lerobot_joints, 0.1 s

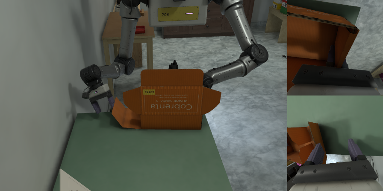R joints 1 8 28 108 35 -99 -9, 423 -377 64, 37 34 -86, -8 -92 -39, 69. L joints 44 21 -72 91 47 -89 59, 465 59 33, 1 0 -100, 8 100 0, 6. Torso joints 410. Base. Camera 1487 -194 783, -85 0 -53, 2 100 -4
{"right_j1.pos": 1.4, "right_j2.pos": 7.5, "right_j3.pos": 27.6, "right_j4.pos": 107.7, "right_j5.pos": 34.6, "right_j6.pos": -98.7, "right_j7.pos": -8.7, "right_grip.pos": 74, "left_j1.pos": 43.5, "left_j2.pos": 20.7, "left_j3.pos": -71.7, "left_j4.pos": 90.7, "left_j5.pos": 47.0, "left_j6.pos": -88.8, "left_j7.pos": 58.6, "left_grip.pos": 6, "t1.pos": 409.6, "forward.pos": 0.0, "left.pos": 0.0, "turn_left.pos": 0.0}

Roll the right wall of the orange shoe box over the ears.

{"right_j1.pos": 2.7, "right_j2.pos": 5.7, "right_j3.pos": 29.2, "right_j4.pos": 107.4, "right_j5.pos": 41.6, "right_j6.pos": -102.5, "right_j7.pos": -5.6, "right_grip.pos": 74, "left_j1.pos": 42.8, "left_j2.pos": 20.8, "left_j3.pos": -72.1, "left_j4.pos": 90.4, "left_j5.pos": 46.4, "left_j6.pos": -87.8, "left_j7.pos": 58.6, "left_grip.pos": 0, "t1.pos": 409.7, "forward.pos": 0.1, "left.pos": 0.0, "turn_left.pos": 0.0}
